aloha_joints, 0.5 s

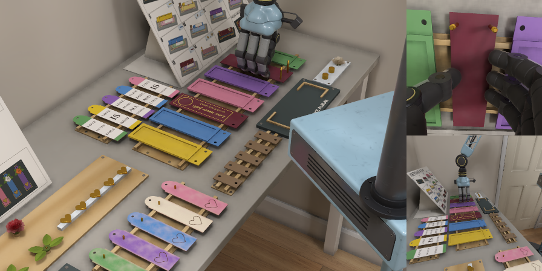R joints 17 45 22 109 -30 32 -99, 686 -4 32, -1 0 -100, -54 84 0, 34, tips 0 -30 176, 30 27 178, 0 27 178, -30 27 178. Torso joints 516. Camera -551 719 853, 73 -33 -60, -41 -91 -1
[0.305, 0.780, 0.384, 1.900, -0.515, 0.567, -1.721, 0.22, 0.000, -0.030, 0.176, 0.030, 0.027, 0.178, 0.000, 0.027, 0.178, -0.030, 0.027, 0.178, 0.516]

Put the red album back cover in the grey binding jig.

[0.309, 0.782, 0.387, 1.900, -0.513, 0.569, -1.725, 0.12, 0.000, -0.018, 0.173, 0.030, 0.021, 0.177, 0.000, 0.022, 0.176, -0.030, 0.021, 0.177, 0.516]
